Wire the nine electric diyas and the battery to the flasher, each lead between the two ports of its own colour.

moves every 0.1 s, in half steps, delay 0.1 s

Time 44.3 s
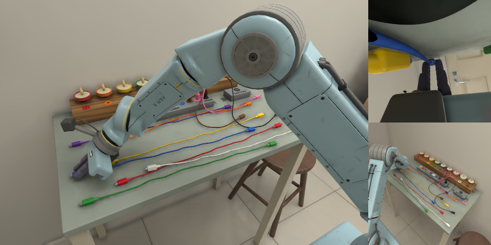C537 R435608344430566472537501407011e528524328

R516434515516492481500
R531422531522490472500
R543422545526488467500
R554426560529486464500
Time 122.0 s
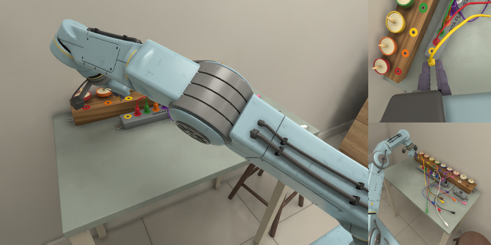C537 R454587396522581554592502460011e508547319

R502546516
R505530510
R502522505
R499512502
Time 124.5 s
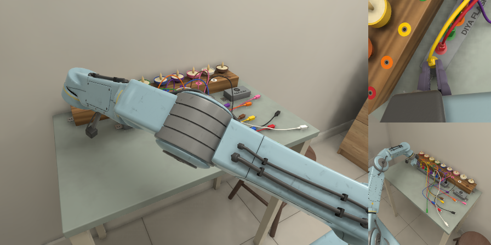C537 R455605399525577559592499462011e505554318

R501496498500500500510
R501496498500500500504
hold
hold
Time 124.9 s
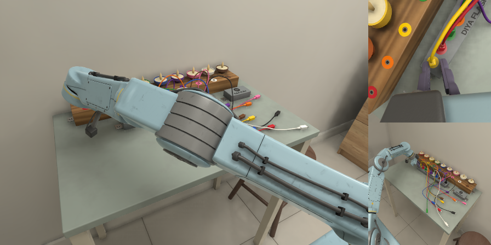C537 R455604399525577559592499462016e505553318

hold
hold
R498494495
R493482484
R487462472501500498503
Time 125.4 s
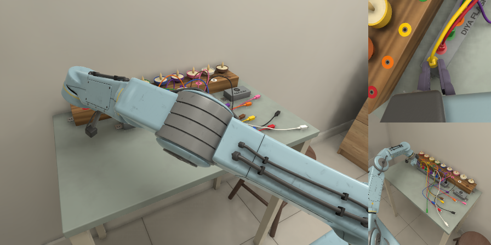C537 R454604399525577559592499462015e505553318

R482442463
R491424462491494496500
R510406468476480489500
R541408477466470483500
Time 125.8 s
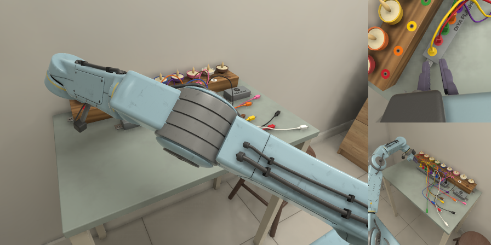C537 R452592392525578558593497464018e506549315

R574424481460468480500
R599448483459466480500
R610468483457466479500e566410491
R613482484457466479500
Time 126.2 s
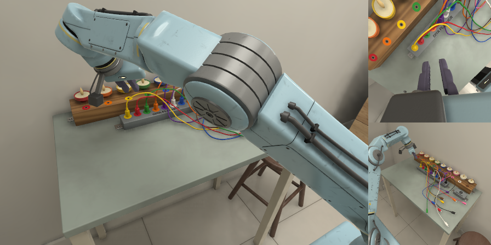C537 R466576387525588540597477490018e517530316

R615492485459466478500
R619496486459466478500
R619502486459466478500
R619508486459466480500
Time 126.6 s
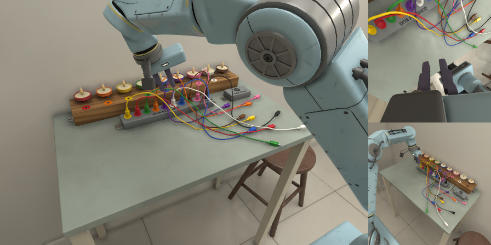C537 R494573383533593516589463529018e534512316

R619512486457466479500
R618516488457466477500
R616522487457466477500
R614528488459466478500
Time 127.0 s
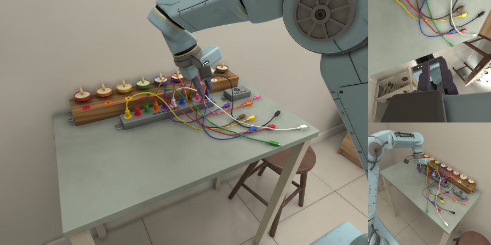C537 R520575380546589498571465561018e545506319

R611534490459466480500
R609542491459466480500
R601550490459466478500
R590562490461466478500
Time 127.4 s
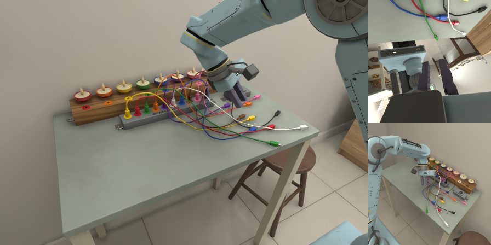C537 R544583378561578485548479585018e549505324

R576570493462468481500e478526530
R555568496469474486500
R534558496480484490500
R518542498491492495500
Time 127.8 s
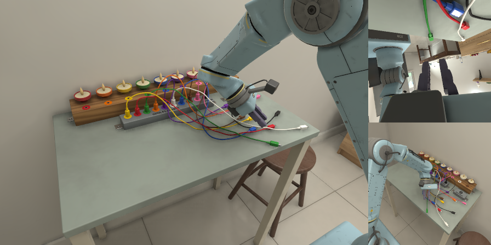C537 R559598376574565481526499596018e544511330

R507532498
R503520499
R500508500
hold
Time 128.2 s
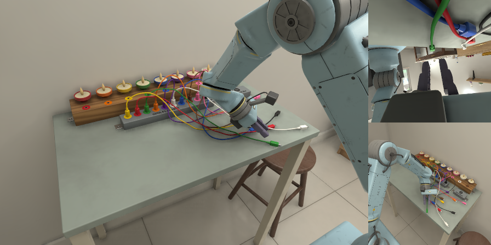C537 R561604376575563481524500597018e543513332

hold
hold
R514508497500504500500
R529516492499508502500
R533520491499510502500
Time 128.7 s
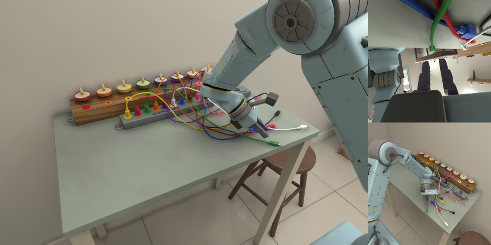C537 R562605376575563480526500597018e543513333

R526522493499510502500
R517522494
R512518496500502500500
R505512498
